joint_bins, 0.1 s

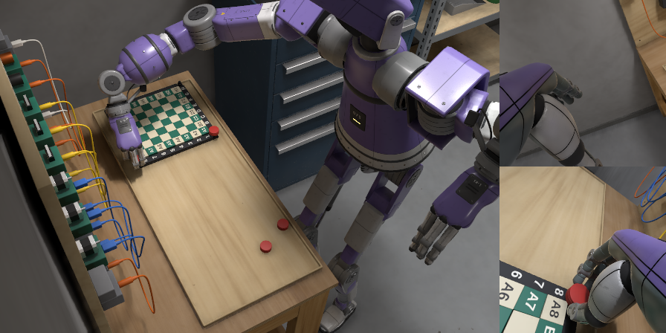R joints 65 60 -58 59 116 -70 -88, 475 -391 41, 0 4 -100, 34 94 4, 23, tips 15 28 124, 24 66 125, 6 65 125, -10 43 55. L joints 84 108 -26 124 106 -85 24, 301 385 433, 0 0 -100, -100 0 0, 96, tips 15 12 123, 21 -106 124, 4 -106 125, -13 -107 122. Torso joints 497. Base. Camera 914 570 1260, -42 -47 -77, -76 65 2

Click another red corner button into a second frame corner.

128 129 128 130 128 128 129 22 128 128 128 128 128 128 128 128 128 128 128 128 128 128 128 128 128 128 128 255 128 128 128 128 128 128 128 128 128 128 128 128 128 128 128 128
